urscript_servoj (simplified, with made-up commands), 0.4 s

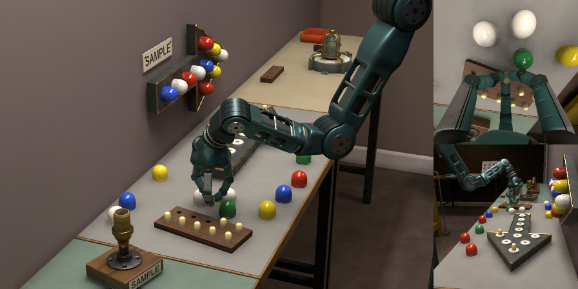R joints -37 21 96 -33 -93 -131, 468 220 59, 0 0 -100, -93 36 0, 8, tips 0 -11 150, 11 7 151, -11 7 151. Torso joints 694. Base. Camera -32 1691 887, 29 -87 -41, -95 -31 0
servoj([-0.6527, 0.3656, 1.6746, -0.5823, -1.6147, -2.2816])
rq_move(241)
set_thumb([0.000, -0.011, 0.150])
set_index([0.011, 0.007, 0.151])
set_middle([-0.011, 0.007, 0.151])
set_torso([0.694])
set_base([0.000, 0.000, 0.0000])

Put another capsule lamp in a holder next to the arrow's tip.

servoj([-0.4305, 0.2888, 1.8493, -0.5258, -1.6390, -2.4291])
rq_move(201)
set_thumb([0.000, 0.017, 0.131])
set_index([-0.023, -0.014, 0.118])
set_middle([0.025, -0.014, 0.118])
